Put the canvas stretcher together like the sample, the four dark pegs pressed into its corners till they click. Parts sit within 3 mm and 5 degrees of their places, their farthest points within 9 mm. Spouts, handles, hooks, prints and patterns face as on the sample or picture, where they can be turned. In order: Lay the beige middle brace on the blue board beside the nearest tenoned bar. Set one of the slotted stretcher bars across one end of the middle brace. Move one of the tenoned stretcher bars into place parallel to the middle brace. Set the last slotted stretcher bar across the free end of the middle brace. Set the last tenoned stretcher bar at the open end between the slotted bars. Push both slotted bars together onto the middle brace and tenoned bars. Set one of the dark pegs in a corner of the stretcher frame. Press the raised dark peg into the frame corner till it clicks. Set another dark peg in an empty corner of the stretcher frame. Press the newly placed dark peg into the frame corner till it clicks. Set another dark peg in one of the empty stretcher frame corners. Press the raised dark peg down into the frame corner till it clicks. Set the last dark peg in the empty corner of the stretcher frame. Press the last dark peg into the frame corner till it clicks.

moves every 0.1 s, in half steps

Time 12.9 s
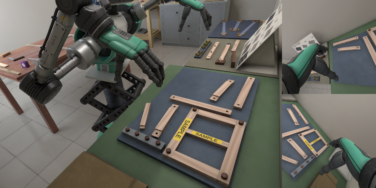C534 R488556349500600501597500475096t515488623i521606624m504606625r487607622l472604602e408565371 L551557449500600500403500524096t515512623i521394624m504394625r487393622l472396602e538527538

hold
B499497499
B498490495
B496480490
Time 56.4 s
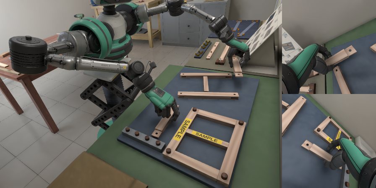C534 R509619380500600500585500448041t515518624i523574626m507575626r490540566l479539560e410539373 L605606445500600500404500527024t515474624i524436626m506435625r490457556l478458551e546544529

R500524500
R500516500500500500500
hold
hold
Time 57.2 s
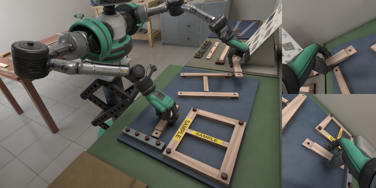C534 R509622380500600500585500447033t515522625i523569626m507570626r490540566l479539560e410542372 L605606445500600500404500527024t515474624i524436626m506435625r490457556l478458551e546544529

Rt500506500i500494500m500494500
Rt500505500i500494500m500494500
Rt500502499i500498499m500499499
Rt501513497i499494498m499495498r500501499l500501499
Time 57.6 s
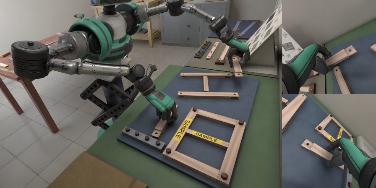C534 R509622380500600500585500447027t515524625i524566626m507566626r490540566l479539560e410542372 L605606445500600500404500527024t515474624i524436626m506435625r490457556l478458551e546544529

Rt502524492i499490496m499491495r500500497l501500497
Rt503530489i498486495m499487494
R500496500t503529490r500500497l501501497 L499498497
R500482500i498484495m500486494r500500497l501501497 L498500487
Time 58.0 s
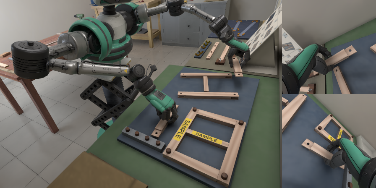C534 R509621380500600500585500447024t515526624i523566625m506566625r490540562l479540556e410542372 L605606444500600500404500527024t515474624i524436626m506435625r490457556l478458551e546544529

R503464502r500500497 L496504475
R521446515500496500500r500500497l500500498 L492508454500498500500t505470489m500512495
R538440527500494500500 L492512439
R536460521r500501497l500500498e510648487 L492516447498498499500
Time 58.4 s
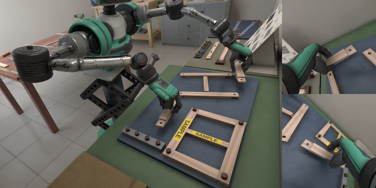C534 R513612383500600500586500449024t515526624i524565625m507566625r490540560l479540554e411545372 L603608436500600500404500526024t515474624i524435626m507435625r490457556l478458551e544547519

R529486517500496500500e519678500 L497516466498498499500
R531496523 L499516478
R530498524500496500500m498486495r499501498l500501499 L499514483
R529498522500496500500 L499514483498498499500
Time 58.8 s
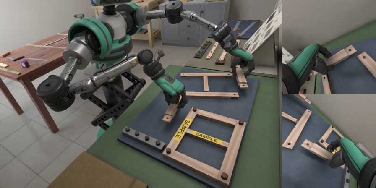C534 R520610388500600501588500452024t515526624i524565625m506566625r490541557l479540552e416574372 L603612429500600499403500525024t516474624i524435626m507435625r490457556l478458551e541550513

R526500520 L498516480
R532498524500496500500t504529490r500502499l500501499 L498518480
R557498538500494500500 L497530485500498500500
R578500560500490500500 L499540490
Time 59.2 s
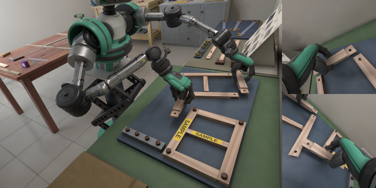C534 R529609395499600501590501456024t515526624i524565625m506565625r490543556l478542551e428585374 L602617426500600499403500524024t516474624i524435626m507435625r490457556l478458551e539554508

R578500581498488499500 L500538496
R559498593498488499500 L500526500
R522498604501490498500 L499510502
R491498611501490498500
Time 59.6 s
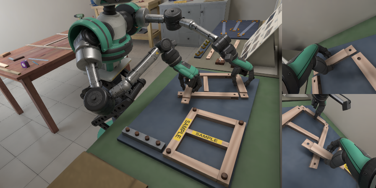C534 R538609415500600500593500463024t515526624i524565625m506565625r490543556l478542551e447594381 L603622425500600499403501524024t516474624i524435626m507435625r490457556l478458551e538557506

R472500611500488500500e530518520
R465500610500488500500
R464508609502488501500
R467522599502488501500
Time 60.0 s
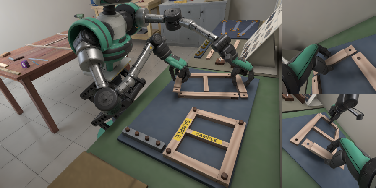C534 R531610437500600500596500471024t515526624i524565625m506565625r490543556l478542551e453599387 L603622425500600499403501524024t516474624i524435626m507435625r490457556l478458551e538557506

R475544569500490500500 Lt503471490
R485556538500492500500
R494550515
R498532503
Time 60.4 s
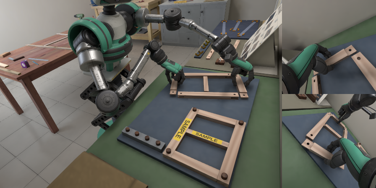C534 R528620444500600500597500476024t515526624i524565625m506565625r490543556l478542551e452603390 L603622425500600499403501524024t516474624i524435626m507435625r490457556l478458551e538557506

R500516500
hold
hold
R503502499502498504500t504533487i497482494m500485493 L497504501498502496500t504466487i497520493m498514494
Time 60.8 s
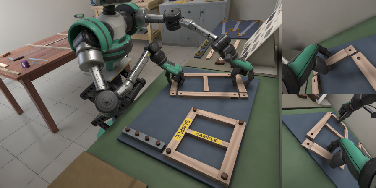C534 R528621444500600500597500476024t515526624i524565625m506565625r490543556l478542551e451604390 L603622425501600499403501524024t516474624i524435626m507435625r490457556l478458551e538557506

R507502500503496506500t505541481i497478492m500481491 L495504504497506494500t505459482i497523491m498518492
R510502499501494505500 L494506503499508495500t505458480i496524490m498519491
R508502498501494503500t505542480 L494506503501508498500
R508502498499494502500 L491506504502508501500i496525490
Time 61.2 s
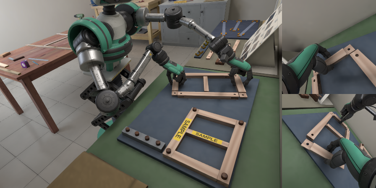C534 R529621444497600501598503479023t515526624i525564625m507565625r490543556l478542551e452603390 L601622426504600498404504529023t515473624i520434626m505435625r490457556l478458551e540556509

R509502496500492500500 L491504504500506500500
R514502496500492500500 L491504504500506500500
R516502496 L488506505500506500500
R519502495 L483506506t504460481m501520490
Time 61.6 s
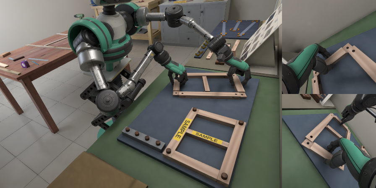C534 R532621444497600501599503483023t517524625i525563625m507563624r490543556l478542551e452603390 L600622427504600497406505533023t516471623i519433626m504434625r490457556l478458551e541555513

R520502493500498500500 L478506506
R524502491i496482492m498486493 L473506503t502463483i501529489m501522490
R527502490i496484493m499489494 L468506502501500503500t501465484i501532488m500524489
R530500488498504499500i496484493m498486492 L468506502501498503500t504464482i501530489m500524489
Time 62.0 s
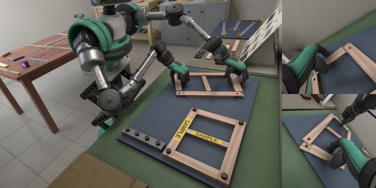C534 R534621444496600501599504485024t514521625i523559624m506560623r490543556l478542551e454603390 L597622428505600497405506532023t516468623i520430627m506431626r490457556l478458551e542554515

R531500486499508497500 L466506503501494503500
R531500486499510497500e517494503 L464508502502494504500
R529498487499510497500 L466508503502494504500
R528498488498510496500 L466510503501494505500
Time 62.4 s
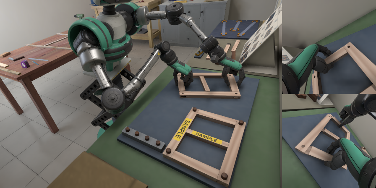C534 R538621443495600502598506479024t510518625i521555623m504557622r490543556l478542551e457602391 L594622429506600498404507526023t518466623i527428627m509428626r490457556l478458551e543553516

R530496488499510495500m501488494 L464510502500494504500
R526496487 L468510500
L475510499501502505500
hold
Rt507552479
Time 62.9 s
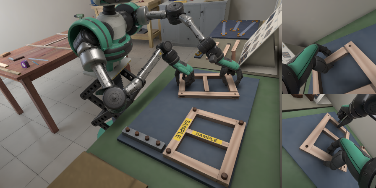C534 R540621442495600502597505476024t513517625i521555623m506556622r490543556l478542551e459602392 L592622430506600497403507523023t518466623i527427627m509427626r490457556l478458551e543552517

R516496493
R518496492 L476512497
R522496490 L470512499
R522496490
R519496491499502495500
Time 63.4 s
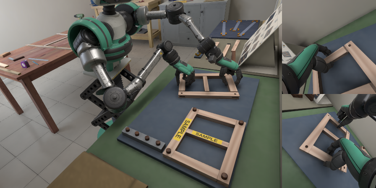C534 R541621442494600502597506476024t513515625i521554622m506554621r490543556l478542551e459602392 L591622430507600497403507523023t519464622i528426627m510426627r490457556l478458551e543552517

hold
hold
R514496492t503529494i500495498m499496498 L480512495t500484494i496518497m497516496
R509496493t500501500i500501500m500500501 L484510495t501500500i500501500m500501500
R505496496t500499500m500501500 L490510494t500501500i500499500m500499500
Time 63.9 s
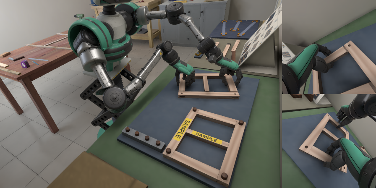C534 R541621442496600501597504476027t513512625i521554622m506554622r490543556l478542551e459602392 L591622430506600497403506523026t518465623i527423627m509424627r490457556l478458551e543552517

R499498497t500499500i500502500m501502500 L494510494t500502500i501499500m501499500
R498498499i500503501m500503500 L498506496t500502500i500499500m500499500
R499496497t500500499i500504500m500504500 L498500496t500503500i500499499m500498500
R501494498t501500499i501512502m500513502r500498504l500499503 Lt499513501i498496498m499494499r500501504l500501503
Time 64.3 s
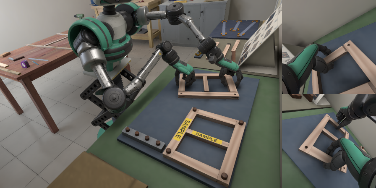C534 R541621442497600501597503475032t513510624i521557622m506558622r490543556l478542551e459602392 L591622429504600498403505524031t518467623i527421627m509422627r490457556l478458551e543553516

R501492498t502498499i501519502m500519503r500499504 L498496499t498519502i498493498m498489499r500501503
R500482500t503495500i502523503m500523503r500498507l501498506 L500482500t498521501i496491498m498484498r500502507l501502506
R501470498t503496500i501517502m500516502 L500468504t498516501i498496500m498492499r500501504l500501503
R505454487503502499500t501499501i501510501m500509501r500500504l500500503 L493450517496498502500t499508500m499500500l500500503
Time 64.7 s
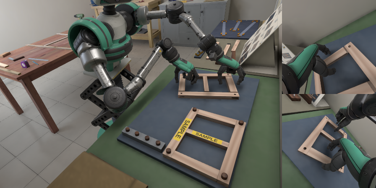C534 R541616441497600501597503475061t516506624i523582626m506582625r490541563l479539557e460602392 L590618429504600498403504524063t516490624i524414625m507408625r490459562l478460556e543551517

R511444469505502499500t500502500m500504500r500500502l500500502 L482440534494496503500t499503500i500502500m499506500r500500502l500500502
R522456443509504496500t499503500r500500502l500500502 L470452559491494504500m500506500r500500502
R532476419510504494500m500501500l501499502 L457476581491492507500m500504500r500500502e518470596
R534494406510504494500r500500502 L450492593490492506500r500500502l501500501e512476605
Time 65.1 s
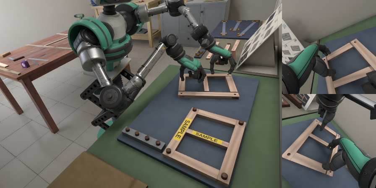C534 R546609428500600508596502473060t515509624i523584626m506584625r490541565l479539559e459598388 L583610442501600491402503519060t515491624i524416625m507415625r490459564l478460558e546545532

R535498402511504493500r500499501 L449498595490492506500e505484605
R534504404511506493500 L448504597490492506500e499496604
R532514410511506493500 L450512593491492507500r500501501l500501501e493502598
R526536429510504494500 L460536576491494507500
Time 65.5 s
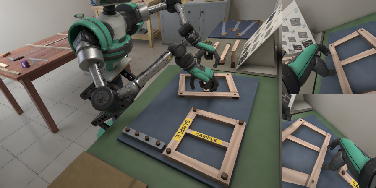C534 R554611410505599517595501470060t515509624i523584626m506584625r490540566l479539560e453596384 L573611461500599483401502514060t515491624i524416625m507415625r490460566l479461559e546543554

R518554450508504495500 L471554553492494505500
R507554476505502496500 L483556529495496504500
R503540495 L494542510
R503520511 L496524491
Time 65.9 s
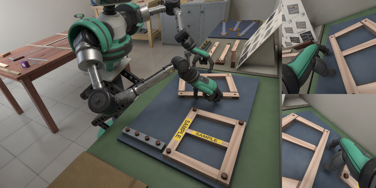C534 R556621405507598520595500469060t515509624i523584626m506584625r490540566l479539559e449598385 L570621466498598480401500512060t515491624i524416625m507415625r490460566l478461559e546549561

R506508522500502500500 L494508478500500500500
R505500524 L494500475
R504500521 L496500479e504496477
R504502521 L495500481e503494479
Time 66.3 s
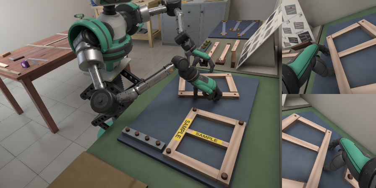C534 R557621409507598519595500467060t512509624i521584626m506584625r490540566l479539559e450600386 L569622462498598480401501511060t512491624i522416625m507415625r490460566l478461559e547549556

R505502526t503500500i502501499 L493502477i501500501
R506504529 L492502474t505500501
R507504532t508500501 L491502472
Rt510499501 Lt509501501
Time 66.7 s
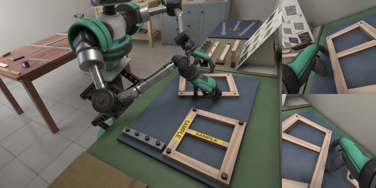C534 R557621410507598518594500466059t507511623i518586624m506585625r490540566l479539559e452600387 L569622460499598481400501509059t507490624i518415625m506415625r490460566l478461559e547549553

Rt513499502i506499501 Lt512501501i506501501
R505504526t515498501 Lt514502501
Rt516497501i508498501 Lt516502501i508502500
Rt517497501 L491504481t517502501
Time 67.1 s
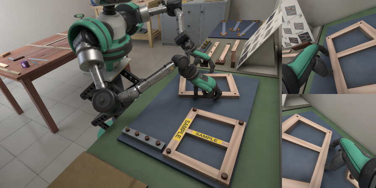C534 R557621411507598518594500466059t509511624i519586625m506585625r490540566l479539559e452600387 L569622460499598481400501509059t508489624i519415625m506415625r490460566l478461559e547549553

Rt518497501i508497501 Lt513500501i508498500m500501500
Rt519497500i509497500 Lt508495500i505500500m500503499r500499499l501500499
R508506526505504499500t519497500 L487502478497516501500t507492500i505502501m500505500r500500497l501500497
R510506527505514499500t520497500i509497500 L487502478497526501500t507495501m500503500
R509504528504512498500t520498500i509497500 L486502480495524501500t508499501i506505501r500500497
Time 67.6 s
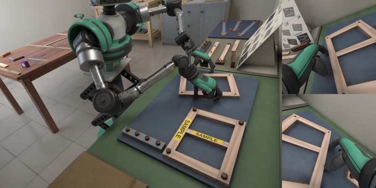C534 R558621410508598518592500460060t510509624i522583625m506585625r490540566l479539559e453601388 L569622460498598482401501515055t508484624i517410625m505418625r490460564l479461557e547549554

Rt522499500i508498500 Lt507503501m501500500r500500497l500499498
Rt523499500i508499500 Li508507501r500499498
Rt524500500i507500500 Lt507505501i508506501m501500500
Rt525501500 Lm501500500r500499501l500500501
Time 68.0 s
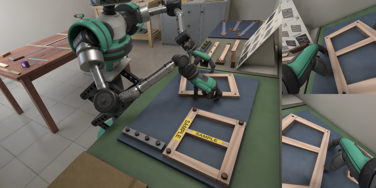C534 R558621410508598517591500458061t510508624i525582625m506585625r490540566l479539559e453601388 L569622460498598481401501517056t508484624i516409625m505417625r490459561l479460555e547549555

R508504530504502498500i507501500 L483502478496516502500t507505501
R509504528504508498500t526502499 L482502480496522502500r500500502l500500502
Ri506502500 L482502480497520501500t507506501m502500500
R511504529505502496500t528502499 Lr500500502
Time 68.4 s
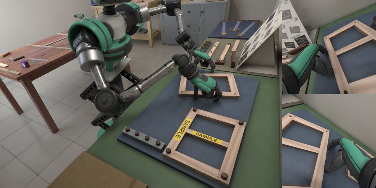C534 R558621410508598516589500454060t510508624i526582625m506584625r490540566l479539559e454601389 L569622460497598482402502521056t510484624i515408624m505416625r490459563l478460557e547549557

Rt529503499i504503500 Ll501501501
hold
R509502528t529502499i504506500m500502500 L483502478t505506500i506506501
R504502516505496496500i504507500 L486502489496508502500t505507500m502500500
R501500503505490496500i503508500 L489500503496502502500t505508500m502499500r500501501l500500501
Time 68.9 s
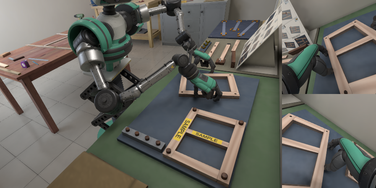C534 R558621410508598517590500456061t511508624i527583625m506585625r490540566l479539559e453601388 L569622461498598481402501521057t510484624i515408624m505416625r490459564l479461558e546549557

R499498490504488498500t528502499i503507500 L494500515496498502500t505509501m502498500e496496514
R496496479503488499500i499505500 L498500522498494503500r500500502l500500501
R493496473503488499500i496499500m500502500 L501500526499490502500t504508500i504505500l500500501
R492498470503490499500t511503499i495497500m500501500 L503500530500490500500t503506500i503504500
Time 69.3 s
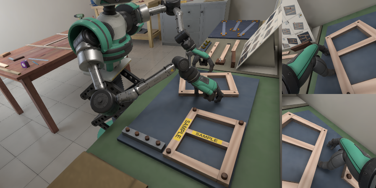C534 R557621406507598520594500466064t536509623i528590625m506586625r490540566l479539559e450600386 L569622465498598480401501515063t515492625i521413625m506414625r490460566l479461559e546549560

R493498477500494500500t496500501i496496500 L505498524500494500500t501502500i504502500
R496494491t484498502 L503496511t500499500i502500500
R498482499t482497501 L502484501t499498500i501499500
R502468501t486498500 L500470500
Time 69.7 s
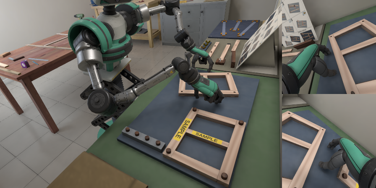C534 R556619403507598520595500468064t525508625i524586625m506587625r490540566l479539559e449598385 L570620468498598479401501512064t516494624i524415625m507414625r490459566l479461560e545549563

R504450509499510502500t490499500e522484494 L495448509
R506438522497520501500 L492432521501504498500e486468531
R507450532497522501500 L485440549501508498500e474472559
R508476537496518502500 L473462577503510499500
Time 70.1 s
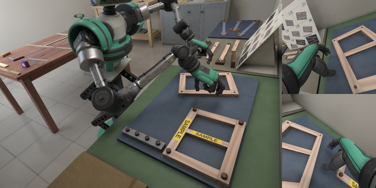C534 R557609407509598518591500458065t515507625i524586625m506587625r490540566l479539559e455596385 L568609472499598480401502515064t515493624i524414625m507414625r490459566l479461560e542543570

R506494525 L468484590503508499500
R503498511 L470494587503508499500
L476500565
L482500543502504501500
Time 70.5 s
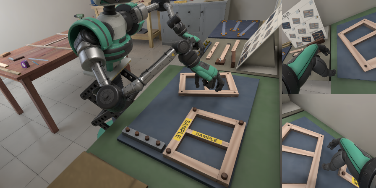C534 R558608410508598516589500455065t515507625i524586625m506587625r490540566l479539559e458596386 L562606490498598481402502520064t515493624i524414625m507414625r490459566l479461560e532546588

L492500521
R500500500500502500500 L498500508
hold
R500500500
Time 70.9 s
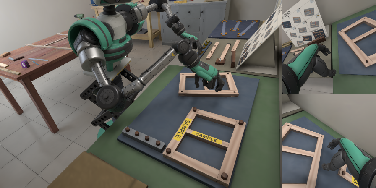C534 R558608410508598516589500454065t515507625i524586625m506587625r490540566l479539559e458596386 L561607492498598482402502521064t515493624i524414625m507414625r490459566l479461560e530547591

hold
hold
L500500500
L502500501
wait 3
Ri500501500m500499500
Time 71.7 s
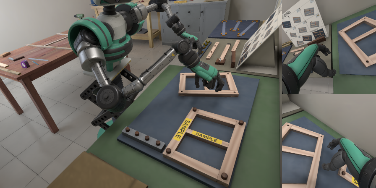C534 R558608410508598516589500454065t515507625i524586625m506587625r490540566l479539559e458596386 L561607492498598482402501521064t515493624i524414625m507414625r490459566l479461560e530547591

Rt500496500i498505500m499488496
Rt500489500i495512500m499471484
Rt500484499i494515499m499463465
Rt500485498i494514498m500470455
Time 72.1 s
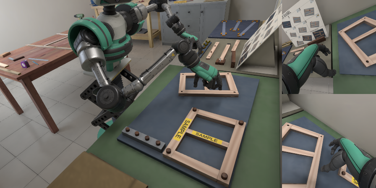C534 R558608410508598516589500454066t515497625i519598625m505558609r490540566l479539559e458596386 L561607492498598482402501521064t515493624i524414625m507414625r490459566l479461560e530547591

Ri496508498m501485467
hold
Rm501499495
hold
hold
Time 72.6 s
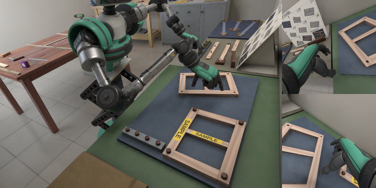C534 R558608410508598516589500454071t515488623i515606624m506543575r490540566l479539559e458596386 L561607492498598482402501521064t515493624i524414625m507414625r490459566l479461560e530547591

hold
R485500494500498500500t500510502i500489502
R465500484500496500500t500515501i500484501
R439500473497488501500t500516499i500483497
